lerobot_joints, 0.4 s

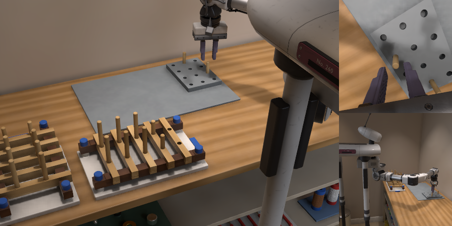R joints 46 92 -87 83 -88 94 -127, 823 -45 90, 0 0 -100, 27 96 0, 29. Torso joints 654. Base. Camera -469 652 855, 76 -32 -57, -39 -92 0
{"j1.pos": 45.9, "j2.pos": 92.2, "j3.pos": -86.6, "j4.pos": 83.0, "j5.pos": -88.3, "j6.pos": 93.7, "j7.pos": -127.1, "grip.pos": 26, "t1.pos": 654.0, "forward.pos": 0.0, "left.pos": 0.0, "turn_left.pos": 0.0}

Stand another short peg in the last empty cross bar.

{"j1.pos": 46.0, "j2.pos": 91.6, "j3.pos": -87.2, "j4.pos": 83.3, "j5.pos": -88.9, "j6.pos": 93.0, "j7.pos": -126.9, "grip.pos": 26, "t1.pos": 654.0, "forward.pos": 0.0, "left.pos": 0.1, "turn_left.pos": 0.0}
